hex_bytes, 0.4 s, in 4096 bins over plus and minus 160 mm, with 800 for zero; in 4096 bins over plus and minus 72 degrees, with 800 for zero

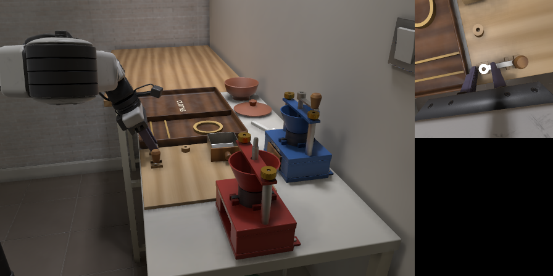R -151 441 870, 40 91 8, 20 0 -98, 30. Camera 1328, 0 44 90, 100 1 0

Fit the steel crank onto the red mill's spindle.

800800800800800800FF6
